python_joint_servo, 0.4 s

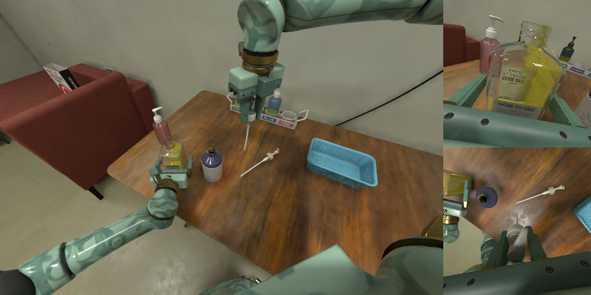R joints 139 43 -120 109 -93 97 -161, 461 -214 302, -1 -1 -100, 15 -99 1, 29. L joints 52 23 -85 95 -26 -64 -67, 576 6 82, 94 -31 -13, -32 -95 -2, 102. Torso joints 273. Base. Head -20 48. Camera 167 -28 556, 63 -23 -74, -34 -94 0
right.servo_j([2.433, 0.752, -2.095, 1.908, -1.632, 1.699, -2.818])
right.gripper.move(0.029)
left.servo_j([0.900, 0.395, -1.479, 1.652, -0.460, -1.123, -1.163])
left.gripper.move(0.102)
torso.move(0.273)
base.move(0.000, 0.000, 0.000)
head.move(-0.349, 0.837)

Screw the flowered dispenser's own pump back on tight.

right.servo_j([2.328, 0.493, -2.009, 1.684, -1.586, 1.673, -2.860])
right.gripper.move(0.024)
left.servo_j([0.857, 0.447, -1.484, 1.768, -0.454, -1.190, -1.180])
left.gripper.move(0.104)
head.move(-0.347, 0.837)
